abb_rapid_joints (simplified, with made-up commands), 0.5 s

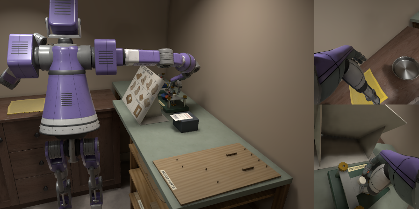R joints 90 91 -106 44 149 -81 -111, 258 -643 125, 1 1 -100, 64 77 1, 27, tips 15 26 124, 24 68 126, 6 68 125, -10 40 66. L joints 59 31 -26 116 34 -108 36, 495 175 247, 0 0 -100, -100 0 0, 96, tips 15 12 123, 21 -106 124, 4 -106 125, -13 -107 122. Torso joints 515. Base. Camera -1296 -151 725, 89 -21 -39, -22 -98 4
T_ROB_R: MoveAbsJ [89.9,90.8,-105.7,44.1,149.5,-80.7,-110.7], v10, fine, tool0;
T_ROB_R: g_MoveTo 26.9;
T_ROB_R: Set_thumb [15.3,25.8,124.1];
T_ROB_R: Set_index [23.6,67.8,125.5];
T_ROB_R: Set_middle [6.4,67.6,125.2];
T_ROB_R: Set_ring [-9.8,40.2,66.0];
T_ROB_L: MoveAbsJ [59.5,31.1,-25.7,116.4,33.7,-108.1,36.2], v10, fine, tool0;
T_ROB_L: g_MoveTo 96.0;
T_ROB_L: Set_thumb [15.0,12.0,123.1];
T_ROB_L: Set_index [21.1,-105.7,124.2];
T_ROB_L: Set_middle [4.0,-106.2,125.3];
T_ROB_L: Set_ring [-12.5,-106.9,121.5];
Set_torso [514.5];
Set_base [0.0,0.0,0.0];

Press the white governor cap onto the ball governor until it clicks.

T_ROB_R: MoveAbsJ [86.9,89.0,-107.9,42.2,153.5,-79.6,-113.2], v40, fine, tool0;
T_ROB_R: g_MoveTo 27.0;
T_ROB_R: Set_thumb [14.7,26.3,123.8];
T_ROB_R: Set_index [24.3,67.6,125.4];
T_ROB_R: Set_middle [6.3,67.5,125.2];
T_ROB_R: Set_ring [-9.8,40.2,65.7];
T_ROB_L: MoveAbsJ [59.4,31.1,-25.7,116.3,33.7,-108.0,36.2], v10, fine, tool0;
